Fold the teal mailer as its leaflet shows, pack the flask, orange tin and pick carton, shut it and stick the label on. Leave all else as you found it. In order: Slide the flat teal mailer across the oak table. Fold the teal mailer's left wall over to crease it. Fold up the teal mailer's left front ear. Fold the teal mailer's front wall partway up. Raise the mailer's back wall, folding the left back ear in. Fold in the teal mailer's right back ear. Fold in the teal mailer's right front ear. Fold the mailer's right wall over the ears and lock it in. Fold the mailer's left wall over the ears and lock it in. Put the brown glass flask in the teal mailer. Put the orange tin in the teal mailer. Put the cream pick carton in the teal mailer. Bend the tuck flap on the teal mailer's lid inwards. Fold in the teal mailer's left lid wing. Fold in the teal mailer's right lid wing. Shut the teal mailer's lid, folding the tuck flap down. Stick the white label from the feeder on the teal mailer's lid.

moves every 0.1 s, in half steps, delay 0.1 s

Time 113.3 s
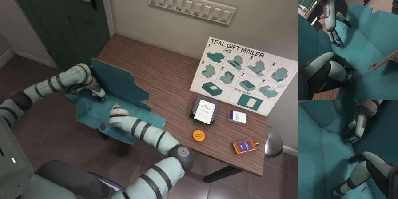C561 R463718346501600499475501597081t513489603i518589604m504590605e529662283 L435718371475597506406475521000t516466603i518456603m503456603e360683346

R535452492493504507500i500492501m500494500 L496516502t503472484i498515493m500506497
R549450489499508516500 Lt502472484i499516492m501507497
R560474483503512525500m501497499 Lt502471483
R569490480506514531500t500504501i500498501m500499500
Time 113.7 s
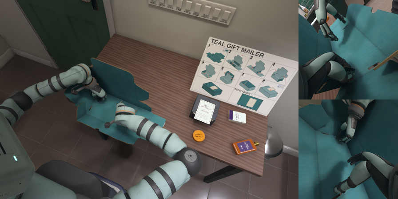C561 R470711345494600498478501598074t513496605i518582605m503584605e535657277 L435719371475597506406475521000t516466603i517457603m503457603e360683346

R572494480508516532500t500511501i500494501m500497500
R570496479509516534500t500501500i500498500m500499500
R569498480509516534500t500505500i500495500m500497500
R569500480509516534500t500495499i500504499m500499500
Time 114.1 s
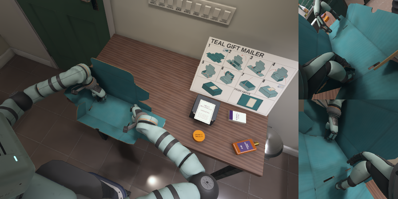C561 R486709340467594508492489599064t513502605i518577606m503581605e545656252 L435719371475597506406475521000t516466603i517457603m505456603e359683346

R567500479508514535500
R567498479509514534500m500501500
R565498484509516531500
R562500504506514525500
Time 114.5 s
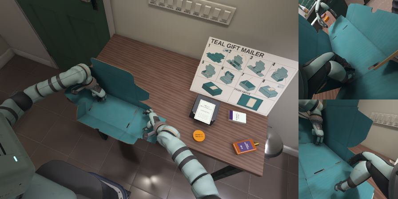C561 R501709336446582519507482598069t513499605i518581605m503581605e547652239 L435719371475597506406475521000t516466603i517457603m505456603e359683346

R554500527506510520500t500499500
R525502546505504513500
R493502560
R460500542
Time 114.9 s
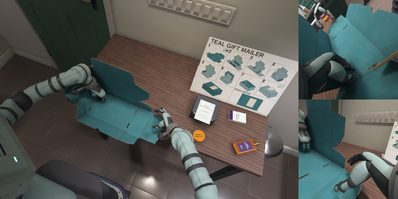C561 R510709341437574525515480597070t513498605i518581605m503581605e546661239 L435719371475597506406475521000t516467603i517457603m505456603e359683346

R438500510
R442498483
R455498466e504456504
R457500461e501516476 L494512503
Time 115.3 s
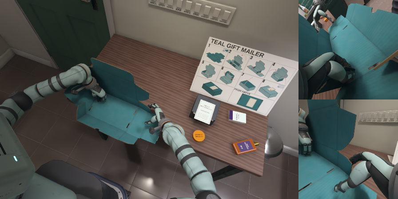C561 R499710344438574525516480597071t513498605i517582605m503581605e546654246 L435719371475597506406475521000t516467603i517457603m505456603e359683346

R448500467i501498501e495566465 L494506503
R444498477 L496500502
R449498490i501497501 L496494502
R455498498i501497501 L496490502
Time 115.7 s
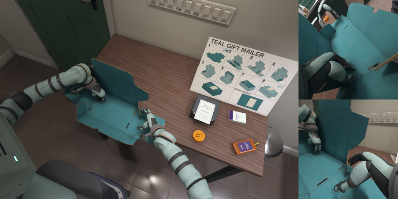C561 R489710338438574525515480597071t513498605i517582605m503581605e545667240 L435718371475597506406474521000t516466603i517457603m505456604e359683346

R466496501500500500500i501497500
R479496499 L499498499
R490498499 L499506499
L499512499
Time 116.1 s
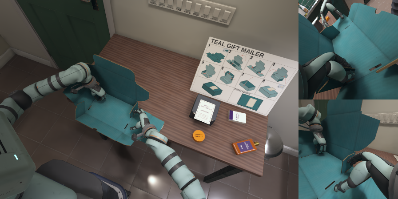C561 R483710338438574525516480597070t513498605i518579606m503581605e543672241 L435717371475597505406474521000t515466603i517457603m505456604e359682347

Ri500501500 L497518500
R505498491504500498500i500502500 L497518500
R528492468517498494500i500502500
R550488445529498489500
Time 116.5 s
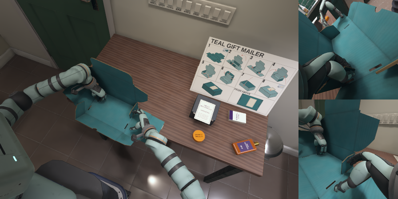C561 R485709336438574527515477596070t513498605i518580606m503581605e544670236 L435719371475597506406475521000t515467603i517457603m505457603e360683346

R561488436535498489500i500501500
R554488444531496491500
R528492468517498494500
hold
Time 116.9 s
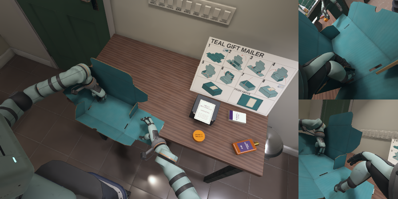C561 R497707324443571542511455589071t513498605i518581606m503581605e544666220 L435719371475597506406475521000t515467603i517457603m505457603e360683346

hold
hold
hold
hold
R500498503
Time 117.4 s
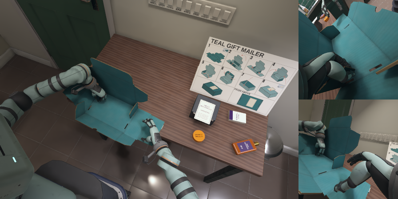C561 R497707324443570543511454588071t513498605i518581606m503581605e543667220 L435719371475597506406475521000t516467603i517457603m505457603e360683346

R499498504
hold
hold
R474512469501504499500 L496518502
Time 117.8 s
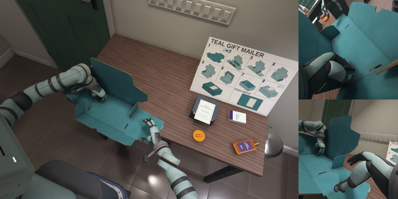C561 R497707325443570543511455588071t513498605i518581606m503581605e544667220 L435719371475597506406475521000t516467603i517457603m505457603e360683346

R450526439501506499500 L496520502
R444532452500506500500 L494520500
R442530483500504500500
R447508515
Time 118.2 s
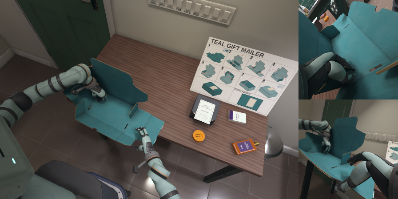C561 R487713316445570546514454588071t513498605i518581606m503581605e536680209 L435719371476597506405475521000t516467603i517458602m505457603e360683346

R457480536
R478460543
R494452544
R490452546
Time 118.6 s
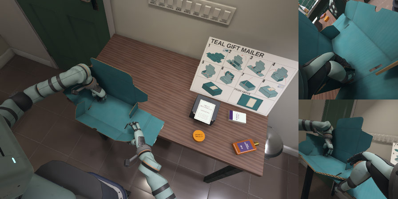C561 R480707324446570546514454588071t513497605i518581606m503581605e534689218 L435719371476597506405475521000t516468603i517458602m505457603e360683346

R477456547
R461466543
R447480538t501502500
R441496527
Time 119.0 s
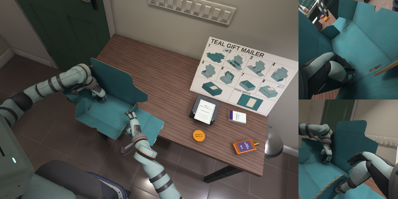C561 R473700333446570546514454588072t511496604i518581606m503581605e531695232 L435719371476597506405475521000t516468603i517458602m505458602e360683346

R442508517t502503500
R455510510
R472508503
R492502500
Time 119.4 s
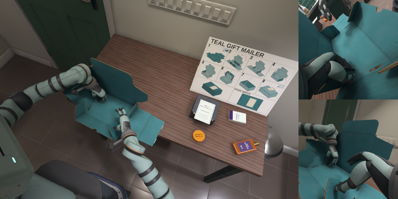C561 R463702335446570546514454588069t512499604i518581606m503581605e524703237 L435719371476597506405475521000t516468603i517458602m505458603e360683346

R508496497t501500501
R534490491
R556488482t501499500
R567496470
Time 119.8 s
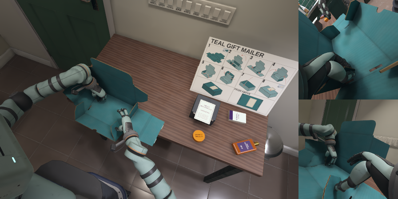C561 R470701333446570546514454588069t513499605i518581606m503581605e529698232 L435719371476597506405475521000t516468603i517458602m505458602e360683346

R564504465t500499500
R538504475t499499500
hold
R499500501
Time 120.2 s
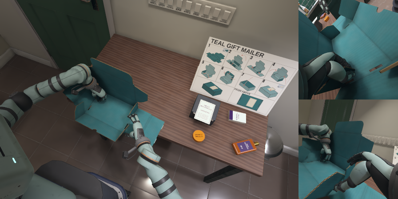C561 R479701327446570546514454588070t513498605i518581606m503581605e535689223 L435719371476597506405475521000t516468603i517458602m505458603e360683346

hold
hold
hold
R530512471
R562524441
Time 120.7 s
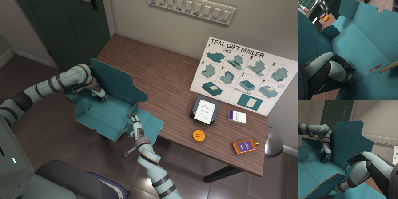C561 R480702327446570546514454588070t513498605i518581606m503581605e536687219 L435719371476597506405475521000t516468603i517458602m505458602e360683346

R573528429 L494522500
R572530430499500501500
R572536436
R571544440
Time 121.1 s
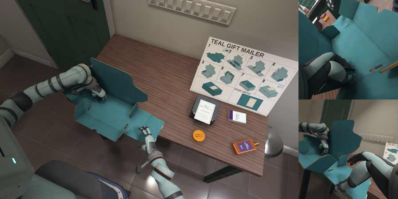C561 R494708313445570546515454588070t513498605i518581606m503581605e539671206 L435719371476597506405475521000t515468603i517459602m505458602e360683346

R567552448
R558560456
R536566474
R511568491
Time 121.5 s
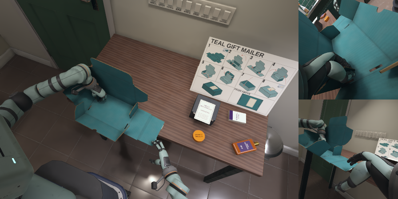C561 R510721300445570546515454588070t513498605i518581606m503581605e539661202 L435719371476597506405475521000t515468603i517459602m505458602e360683346

R486554506
R469530515
R466498518
R471468516499500499500
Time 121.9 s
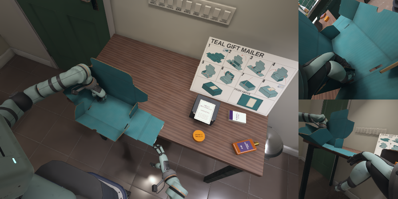C561 R507731301445570546515454588070t513498605i518581606m503581605e538670203 L435719371476597506405475521000t515468603i517459602m505458602e360683346

R479444510
R485428507
R479422513
R469422521
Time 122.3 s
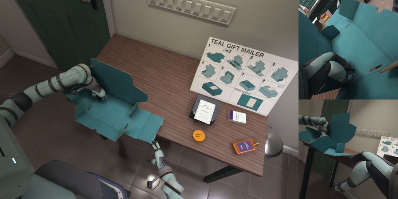C561 R503720303446571545514455588070t513498605i518580606m503581605e538666202 L435719371476597506405475521000t515468603i517459602m505458602e360683346

R461430526
R451442531 L493520502497500503500
R443464534i500501499 L494522503486500509500
R440484534503500500500t500496500i500505499m500503500e488572530 L496522504476500516500
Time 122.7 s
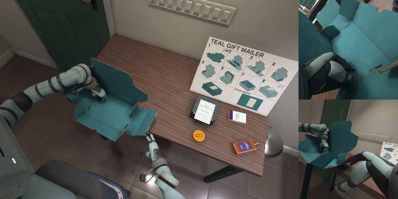C561 R495706308446571545514455588070t513498605i518580606m503581605e538667202 L435719371476597505405475521000t515468603i517459602m505458602e360683346

R453500527510498498500t500493499i500507500m500506500e481570520 L497522506471500519500
R468510516517498497500i500506500 L496524507469500518500
R472516512527498495500i501506499 L494526506478500515500
R469522515532498495500i501504498m500502500
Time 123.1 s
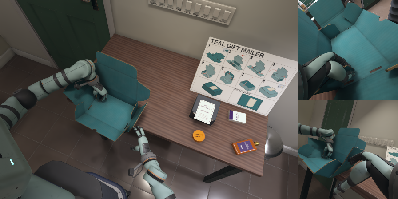C561 R484705314446567552513446583081t513492604i517588605m503586605e531687205 L436718371468594487408472526000t516467603i517457603m505458602e368678348

R461520518530504501500t500498499i501503498m500502500
R454516522524514507500m500502500
R455512521517522511500i502503499
R462508519513528515500t500499500
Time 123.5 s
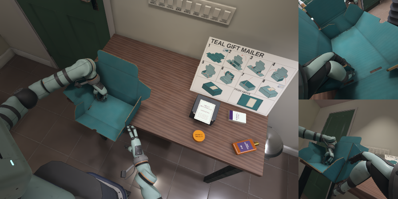C561 R475708317450553568519430568081t513490603i517589604m503588605e510707202 L436718371468594487408472526000t516467603i517457603m505458602e368678348

R471504516510532515500i502502499
R476502513507532515500i501500500
R482500513506528517500
R485498513505524515500t500503501i500497501m500497500 L494528503
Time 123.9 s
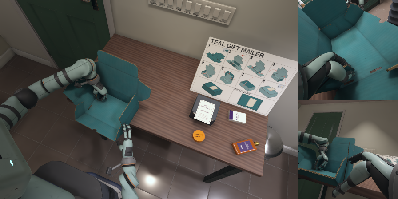C561 R470709319460543581540428557081t513489603i518590604m503589605e485717200 L436718371468594487407472526000t516467603i517457603m505458602e368678348

R490492513499516510500t500504501i500497501m500499500
R496488513492508506500t500516503i500489503m500494500
R500486514490502504500t501528503i500482504m500491501
R500488514492498500500t502533501i501480503m500489501
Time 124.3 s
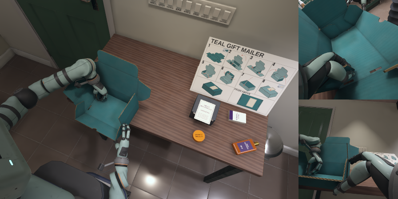C561 R468707321468540586553432551079t512495605i516585605m503586605e466719201 L436718371468594487408472526000t516467603i517457603m505458602e368678348

R499490516496496499500t502530499i501481502m500491501
R499492518499494499500t502527496i501479500m500490499
R499492518t502527491i501471495m500482497
R498494520500494497500t502524488i501471492m500479495
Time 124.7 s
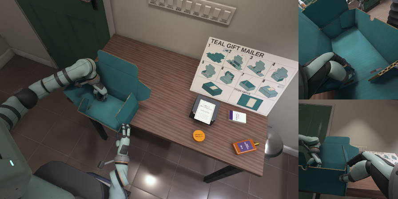C561 R469705322468541585553433552038t513523607i515572608m503574606e467720203 L436718371468594487408472526000t516467603i517457603m505458602e368678348

R496496518501492496500t501511493i501481495m500487498
R498498517500492494500t499489501i501496498m500502501
R499498518500492494500t498475505i501508500m500511503
R498498520503490494500t498473504i501510500m500511502
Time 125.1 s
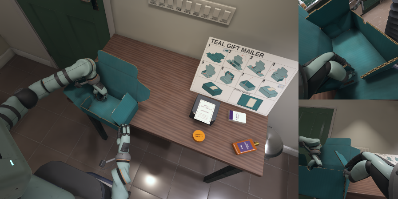C561 R470702324465541585549431553012t514534600i516558605m503559604e474721206 L436718371468594487408472526000t516467603i517457603m505458602e368678348

R496502521503488494500t498471504i502510501
R499498518503490494500t499481500i502506500
R502498516503490494500t499489499i502503500
R502498516504490493500t499496499i502501500
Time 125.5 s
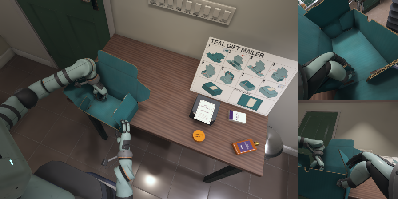C561 R469702326461540583543427554054t513503604i517571605m503568605e482721208 L435718371468594487408472526000t516467603i517457603m505458602e368678348

R502498516501490493500t499509500i501496500m500498499
R500498517497488492500t499513500i500495500
R499498516490486488500m500498500
R498500514481484482500t499511500
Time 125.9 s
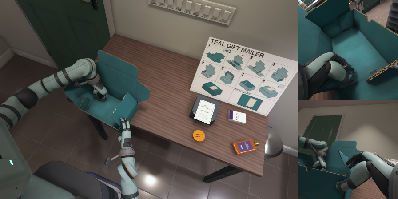C561 R469701328457542580534425557051t514504604i518569605m503566604e493719211 L435718372468594487408472526000t516467603i517457603m505458602e368678348

R495502514475480479500i500497500m500499501
R495504514474480478500
R495504514473480479500
R496504516470482479500
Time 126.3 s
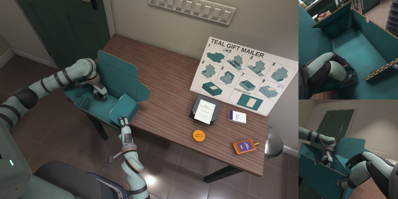C561 R468702329455560566515432572046t514508604i518566605m503566604e511712220 L436718371468594487408472526000t516467603i517457603m505458602e368678348

R496508516468484481500
R496510513468490481500
R497512511466494481500
R500514511463498481500
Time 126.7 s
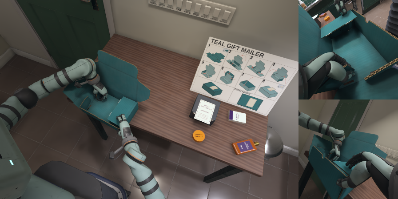C561 R467703330460579547500449586044t514510604i518566605m503567605e522705233 L436718371468594487408472526000t516467603i517457603m505458602e368678348

R500516511461500483500e534462574
R502516513464500482500e529462571
R504510510477500489500
R506504506490500496500t499503500
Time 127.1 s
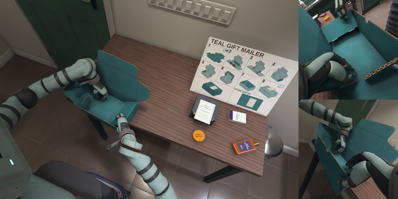C561 R466706330470592526494471596042t514512604i518566605m504567605e527699246 L435718372468594487408472526000t516467603i517457603m505458602e368678348

Rt499504500i500499500
Rt499505500i500498500m500497500
Rt499506500i500497500
R504504504497498497500m500496500
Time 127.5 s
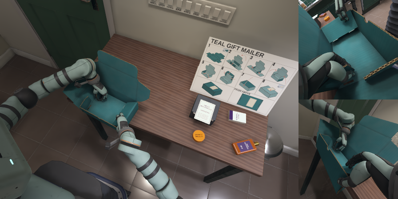C561 R466706330470592524494473596041t514513604i518564605m504568605e527699246 L435718372468594487408472526000t516467603i517457603m505458602e368678348

R503506500496488490500t499504500i499500500m500497500 L494528500496502507500
R503508494493476482500t499499500i500503500m499499500 L493528499502502504500
R504508493492468479500t498496500i500505500m499501500 L493526499504502504500
R505506491495466482500m499499500 L493524499504500504500
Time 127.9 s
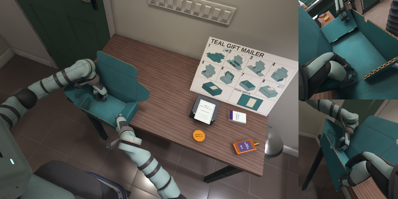C561 R466707329475595520483476596039t514515605i517564605m504569606e530695248 L435719371470595490407473525000t516467603i517457603m505458602e366679348

R508506491498466487500t499492500i500507500m500504499 L493522499502500504500
R510504493498464490500t500497500i500503500m500499499 L494522500
R510506498497462492500t500497500i500503500m500499499
R509506505498462493500
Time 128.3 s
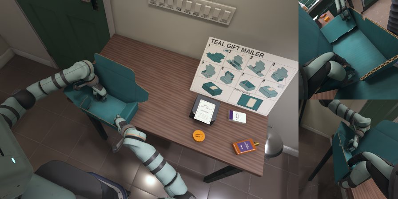C561 R468708327481597512453480586052t513508605i517571605m504575605e536686250 L435719371471596494407474524000t515467603i517457603m505458602e364680348

R509508511498464490500m500496500e505482521
R509510517497466489500t500503500i500497500m500499500e498486531
R506510520493468485500t500505500i500495500m500500501e495482543
R503512520490472479500i500495500
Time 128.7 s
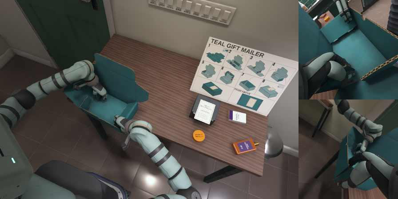C561 R470710329486599506430486570051t513509605i518570605m504574605e536682256 L435719371471596494407474524000t515467603i517457603m505458602e364680347

R502514518490476476500t500504500i500501500
R502514516491480478500t500506500i500501500
R500510511491486483500t500511500
R503508506494492489500t500511500
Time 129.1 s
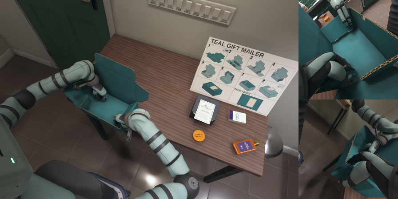C561 R470713332502600498418503557045t513515605i518571605m504574606e534678266 L435719371471596494407474524000t515467603i517457603m505458602e364680347

R503506503496494493500
R501504501497494494500t500502499i500494500m500497500
R503504500498496496500
R504504501498496496500t500505498i500491499m500494499
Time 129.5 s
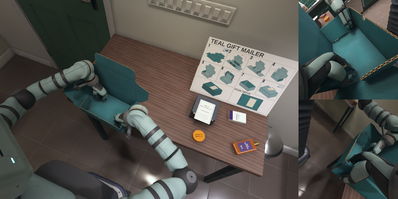C561 R471714332507600495415509553036t513522604i518569605m504573606e533677268 L435719371471596494407474524000t515467603i517457603m505458602e364680347

R504504501497496494500t500503499i500494500
R503504503497496494500i500495500
Rt500502500i500495500m500498500
Rt500504499i500494499m500498500
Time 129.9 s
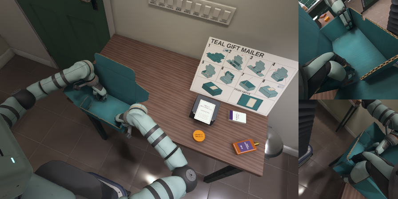C561 R472715333511599494414512550029t513525603i518565605m504568605e533676269 L435719371471596494407474524000t515467603i517457603m505458602e364680347

R500500500t500505499i499494499m500497500
Rt500506499i499493499m500497500
Rt501507498i500493499m500497500
Rt501508498i500492499
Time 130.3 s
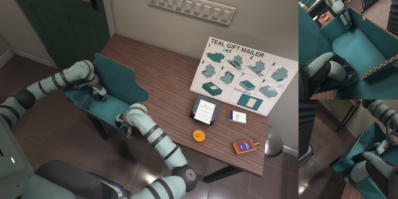C561 R472715332511599494414512550024t513527603i518563605m504565605e533676269 L435719371471596494407474524000t515467603i517457603m505458602e364680347

Rt501510497i500491498m500497499
Rt501510497i499490498
Rt501512496m500497499
Rt501513496i500490499m500497500
